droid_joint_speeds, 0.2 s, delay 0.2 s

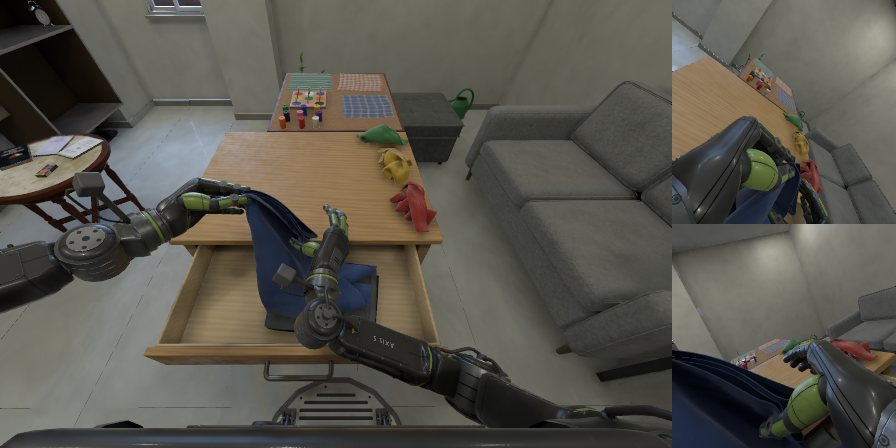R joints 20 7 -68 112 -60 -81 129, 451 57 910, 80 49 -33, 59 -73 35, 90, tips 15 -6 124, 21 99 125, 4 99 125, -13 100 122, -28 98 106. L joints 86 85 -105 132 154 10 13, 439 177 1016, 24 -95 -18, -96 -26 9, 0, tips 14 -37 125, 22 -51 126, 1 -51 126, -12 -47 122, -28 -49 109. Torso joints 372. Base. Head 0 50. Camera 98 2 1337, 64 0 -77, 0 -100 0

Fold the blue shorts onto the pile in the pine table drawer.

[0.01, -0.02, 0.01, -0.01, 0.01, 0.00, -0.01, 0.27, 0.001, 0.022, 0.001, 0.000, -0.024, 0.000, 0.000, -0.022, 0.000, 0.000, -0.018, 0.000, 0.002, -0.034, 0.007, 0.00, 0.00, 0.00, 0.00, 0.00, 0.00, 0.00, 1.00, 0.000, 0.000, 0.000, 0.000, 0.000, 0.000, 0.000, 0.000, 0.000, 0.000, 0.000, 0.000, 0.000, 0.000, 0.000, 0.000, 0.000, 0.000, 0.00, 0.00, 0.00]
